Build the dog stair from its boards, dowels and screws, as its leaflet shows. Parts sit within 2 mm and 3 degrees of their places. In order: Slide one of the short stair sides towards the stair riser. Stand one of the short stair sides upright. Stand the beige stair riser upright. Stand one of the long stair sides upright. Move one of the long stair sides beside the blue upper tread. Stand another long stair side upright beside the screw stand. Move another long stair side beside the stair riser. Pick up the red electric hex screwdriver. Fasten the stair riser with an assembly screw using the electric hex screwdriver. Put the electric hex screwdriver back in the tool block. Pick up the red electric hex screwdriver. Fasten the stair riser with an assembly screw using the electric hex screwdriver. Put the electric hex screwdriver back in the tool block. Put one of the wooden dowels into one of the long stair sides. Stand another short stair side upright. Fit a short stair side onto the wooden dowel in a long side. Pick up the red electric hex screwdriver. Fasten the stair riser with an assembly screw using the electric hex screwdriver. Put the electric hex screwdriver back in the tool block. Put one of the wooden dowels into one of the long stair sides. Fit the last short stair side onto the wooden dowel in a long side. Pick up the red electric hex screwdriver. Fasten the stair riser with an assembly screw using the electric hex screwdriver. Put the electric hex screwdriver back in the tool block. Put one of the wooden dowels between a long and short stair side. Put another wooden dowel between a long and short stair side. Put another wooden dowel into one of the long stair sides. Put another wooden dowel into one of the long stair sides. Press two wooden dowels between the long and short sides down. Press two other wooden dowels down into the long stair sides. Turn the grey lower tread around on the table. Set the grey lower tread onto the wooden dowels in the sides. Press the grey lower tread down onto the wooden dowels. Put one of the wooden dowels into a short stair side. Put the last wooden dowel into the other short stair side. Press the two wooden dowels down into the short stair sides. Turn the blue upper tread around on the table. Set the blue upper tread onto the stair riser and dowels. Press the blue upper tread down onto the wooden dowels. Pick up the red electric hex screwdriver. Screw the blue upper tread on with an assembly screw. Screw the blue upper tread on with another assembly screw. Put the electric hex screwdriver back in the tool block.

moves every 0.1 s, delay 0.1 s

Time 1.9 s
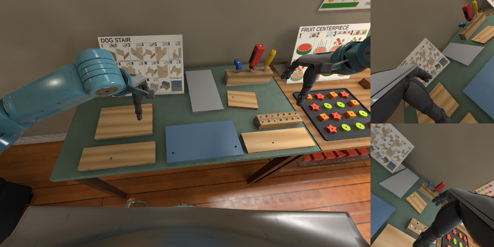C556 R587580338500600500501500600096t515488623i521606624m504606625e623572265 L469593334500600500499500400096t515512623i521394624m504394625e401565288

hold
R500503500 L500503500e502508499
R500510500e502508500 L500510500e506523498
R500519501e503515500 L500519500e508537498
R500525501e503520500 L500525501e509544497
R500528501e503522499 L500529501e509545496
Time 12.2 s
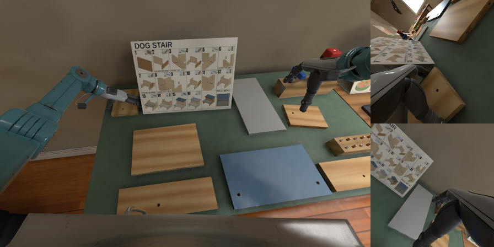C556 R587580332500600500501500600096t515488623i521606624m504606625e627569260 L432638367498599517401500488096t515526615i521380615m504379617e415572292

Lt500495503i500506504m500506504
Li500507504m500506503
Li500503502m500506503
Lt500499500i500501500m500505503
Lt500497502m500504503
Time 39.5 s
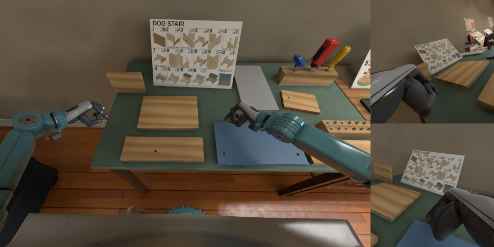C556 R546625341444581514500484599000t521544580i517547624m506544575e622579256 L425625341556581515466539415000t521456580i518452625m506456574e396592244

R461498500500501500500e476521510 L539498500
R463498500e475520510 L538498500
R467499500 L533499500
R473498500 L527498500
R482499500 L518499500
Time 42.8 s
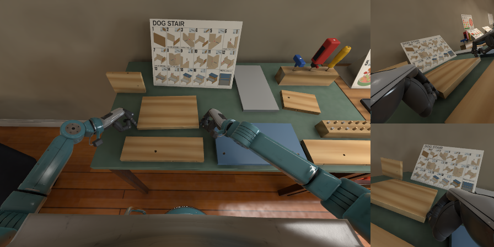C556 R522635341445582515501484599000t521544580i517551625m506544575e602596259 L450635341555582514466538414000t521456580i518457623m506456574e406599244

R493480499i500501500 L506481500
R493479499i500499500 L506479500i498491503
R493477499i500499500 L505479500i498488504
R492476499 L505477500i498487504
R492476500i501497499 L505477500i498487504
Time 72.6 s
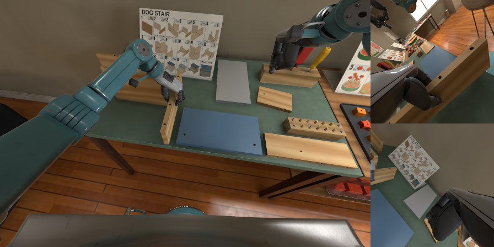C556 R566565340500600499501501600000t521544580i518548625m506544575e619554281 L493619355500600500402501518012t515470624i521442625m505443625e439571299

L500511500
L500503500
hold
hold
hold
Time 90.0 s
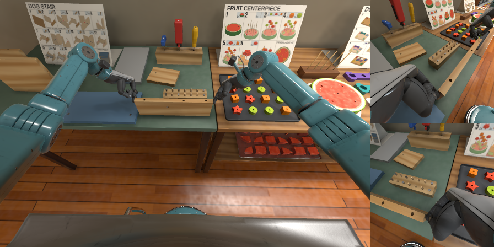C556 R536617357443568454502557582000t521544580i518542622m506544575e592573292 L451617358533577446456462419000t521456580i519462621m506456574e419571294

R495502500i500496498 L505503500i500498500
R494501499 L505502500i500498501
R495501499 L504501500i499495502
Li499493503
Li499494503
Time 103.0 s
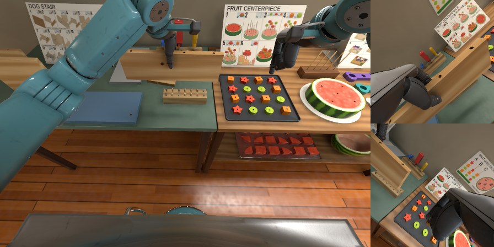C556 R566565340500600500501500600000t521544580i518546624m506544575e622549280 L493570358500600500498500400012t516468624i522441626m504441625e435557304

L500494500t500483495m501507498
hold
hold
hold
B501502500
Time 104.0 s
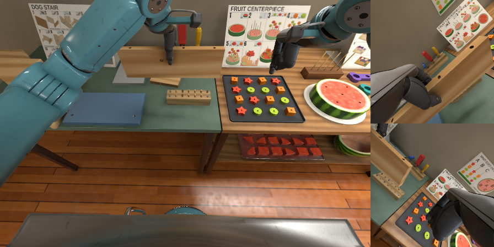C556 R566565340500600500501500600000t521544580i518546624m506544575e623549280 L493568358500600500498500400012t515469625i522441625m504441626e436554305

B511536500
B513542500
B515546500
B517551500
B518555500
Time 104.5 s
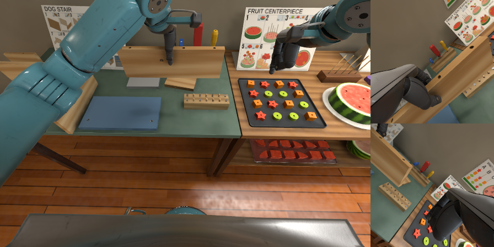C556 R566565340500600500501500600000t521544580i518546624m506544575e625549279 L493568358500600500498500400012t515469625i522441625m504441626e438554304

B519558499
B520561499
B520564500
B521566500
B522568500
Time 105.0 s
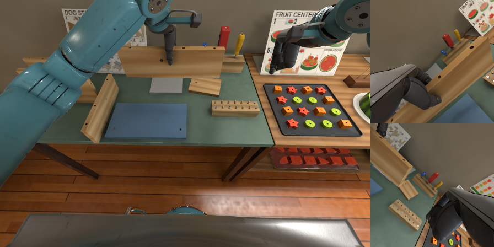C556 R566565340500600500501500600000t521544580i518546624m506544575e625549279 L493568358500600500498500400012t515469625i522441625m504441626e438554304

B522569500
B522569500
B522569500
B522568500
B522566499
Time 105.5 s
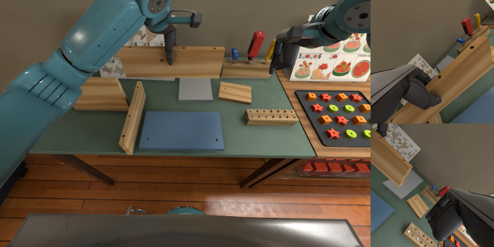C556 R566565340500600500501500600000t521544580i518546624m506544575e625549279 L493568358500600500498500400012t515469625i522441625m504441626e439554304

B521564499
B520562500
B519559500
B518555500
B516551500
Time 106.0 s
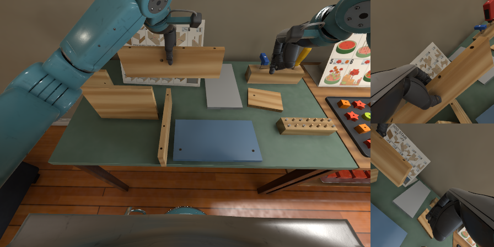C556 R566565340500600500501500600000t521544580i518546624m506544575e625549279 L493568358500600500498500400012t515469625i522441625m504441626e438554304

B515546500
B513541500
B512536500
B510531500
B508525500
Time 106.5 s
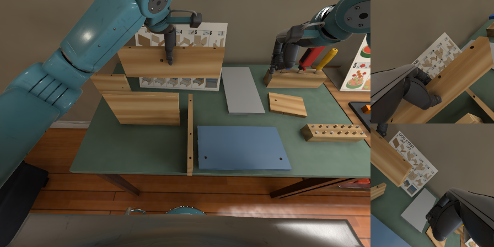C556 R566565340500600500501500600000t521544580i518546624m506544575e624549279 L493568358500600500498500400012t515469625i522441625m504441626e437554304

B506519500
B504513500
B502506500
hold
hold
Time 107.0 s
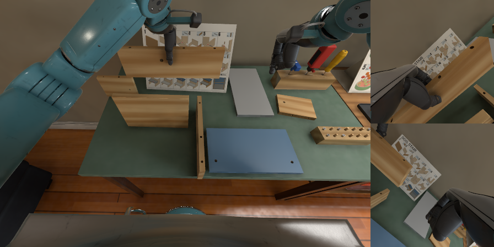C556 R566565340500600500501500600000t521544580i518546624m506544575e622549280 L493568358500600500498500400012t515469625i522441625m504441626e435554305

L501498500500506500500
L499497500500513500500t503482494m500508496
L498496500500516500500
L499496499500517500500
L499496499500517500500
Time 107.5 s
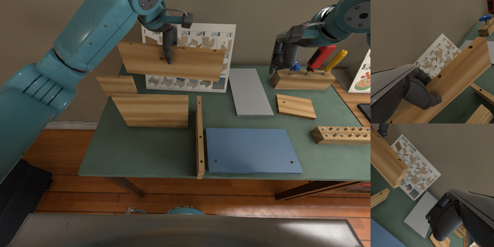C556 R566565340500600500501500600000t521544580i518546624m506544575e622549280 L493567358500600500481500402012t516469625i522441626m504441625e432554305

L497496498500516500500
L491497496500516499500
L486497493500516499500
L479497489500516500500
L473497486500516500500
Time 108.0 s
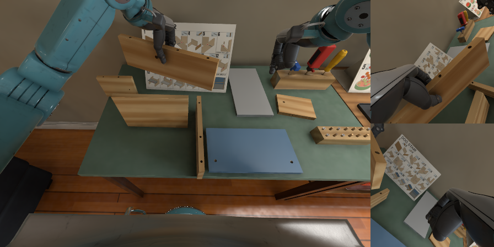C556 R566565340500600500501500600000t521544580i518546624m506544575e622549280 L489565356500600500453500412012t517469625i522441626m504442625e425555303

L466499483500516500500
L461499481500516500500
L459499479499515500500t500482494i499512495m501506497
L458499478499515500500
L458499478499515500500
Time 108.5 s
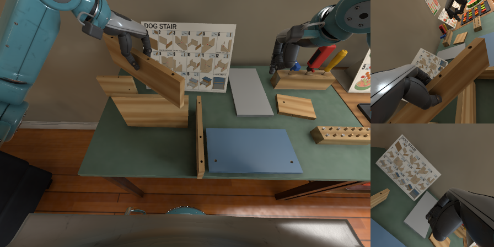C556 R566565340500600500501500600000t521544580i518546624m506544575e622549280 L468565345500600500428500431012t516469625i522441625m505441625e405559292

L457499479500515500500
L457499479500515501500
L457500478499515501500
L458501478499515500500
L459504479499516500500
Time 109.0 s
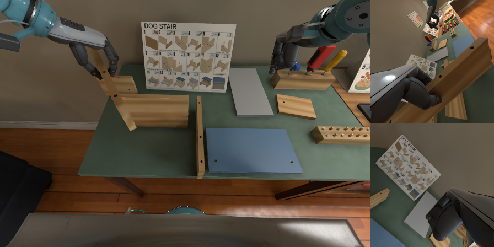C556 R566565340500600500501500600000t521544580i518546624m506544575e622549280 L446565334500600501412501453012t516469625i522441625m505441625e389559278

L461512481499516500500
L466521483499516500500
L475532487499514501500
L484540492499513501500
L492545496499511500500
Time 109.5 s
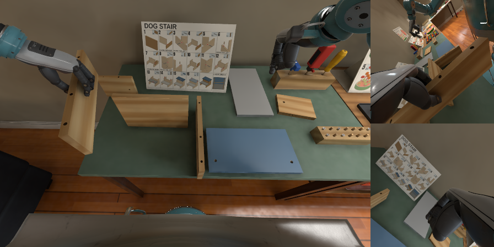C556 R566565340500600500501500600000t521544580i518546624m506544575e622549280 L431578326500600500402500478012t516469625i522441625m505441625e382561266

L497546499500510500500
L499546500500509501500
L500546500500509501500
L501547500500509500500
L500545500500508500500e506513498
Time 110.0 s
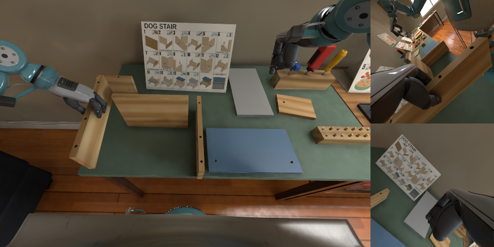C556 R566565340500600500501500600000t521544580i518546624m506544575e622549280 L430600326500600500400500494012t516469625i522441625m505441625e384568263

L500541499500506500500e506511498
L500535499500504501500e506510498
L501528500e505509499
L500521500
L500510500501500500500
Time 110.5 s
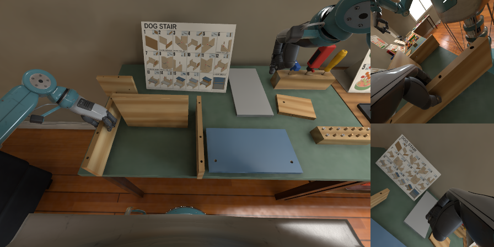C556 R566565340500600500501500600000t521544580i518546624m506544575e622549280 L430620325500600500400500502012t516469625i522441625m505441625e388575262

L500502500
hold
hold
hold
L499502501
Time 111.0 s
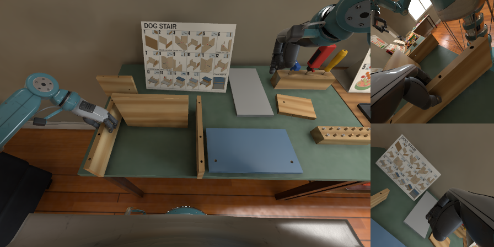C556 R566565340500600500501500600000t521544580i518546624m506544575e622549280 L430621325500600500400500502012t516469625i522441625m505441625e388575261

L498504501
L498505501
L499505500
hold
hold
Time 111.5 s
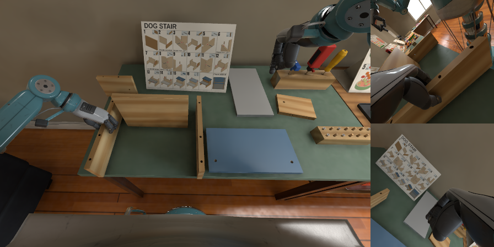C556 R566565340500600500501500600000t521544580i518546624m506544575e622549280 L429624326500600500400500502012t516469625i522442625m505441625e388576262

L500501500499500500500t501486496i499508497m500505498
Lt500495499i500503499m500502499
Lt500501500i500499500m500499500
Lt500501500i500499500m500499500
Lt500502500i500498500m500498500
Lt500502500i500498500m500497500
Lt500505500i500494500m500493500
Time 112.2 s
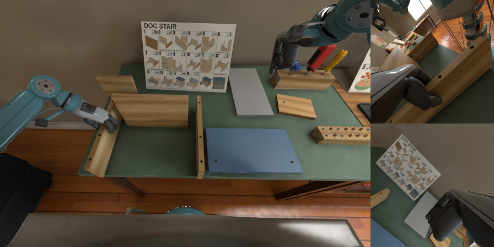C556 R566565340500600500501500600000t521544580i518546624m506544575e622549280 L429624326500600500400500502017t516471625i522440625m505439625e388576262

Lt500509499i500489500m500489500
Lt500510499i500486500m500487500
Lm499491500
hold
hold
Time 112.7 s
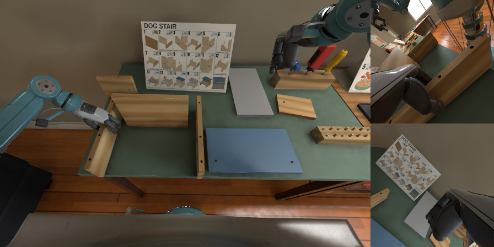C556 R566565340500600500501500600000t521544580i518546624m506544575e622549280 L429624326500600500400500502042t515482624i522424625m504425625e388576262

hold
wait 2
L500493493
L500485485
L500476478
L500468475
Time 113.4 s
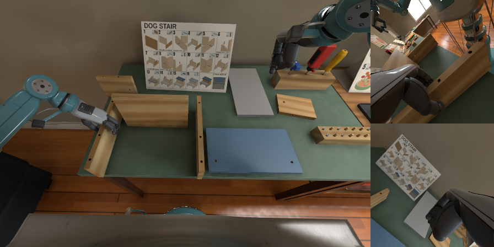C556 R566565340500600500501500600000t521544580i518546624m506544575e622549280 L429621323500600500400500502044t515483624i522424625m504424625e386574259

L499458478500499500500
L500451484
L500447491
L500446497
L500450500
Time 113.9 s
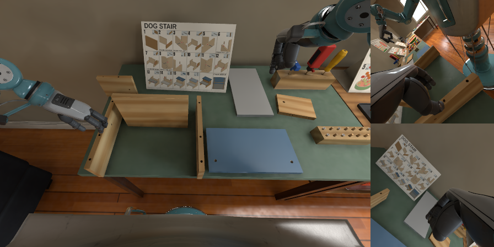C556 R566565340500600500501500600000t521544580i518546624m506544575e622549280 L429599313499600500400499501044t516483624i522424625m504424625e378564254

L500457500
L500465500
L500473500
L500485500
hold
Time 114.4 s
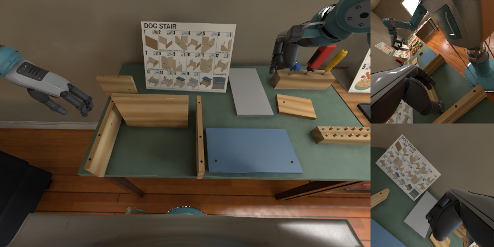C556 R566565340500600500501500600000t521544580i518546624m506544575e622549280 L429577313500600500400500501044t516483624i522424625m504424625e378558259

hold
hold
B501499499
B502494498
B503487495
B505480492
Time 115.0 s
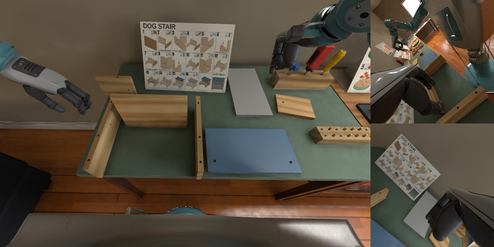C556 R566565340500600500501500600000t521544580i518546624m506544575e622549280 L429577313500600500400500501044t516483624i522424625m504424625e378558259

B507474489
B509467487
B510461485
B511456482
B513451480
